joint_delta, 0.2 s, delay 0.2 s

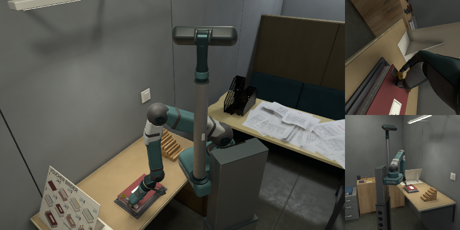R joints -82 54 127 -46 -40, 134 462 65, 42 19 -89, -40 92 1, 13, tips 15 26 125, 15 65 126, 6 43 74. Torso joints 879. Base. Camera -771 536 1188, 79 -28 -54, -36 -93 -4

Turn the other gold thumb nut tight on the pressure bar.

R499505501488480487t500511497i501490497m500500497 B500500500
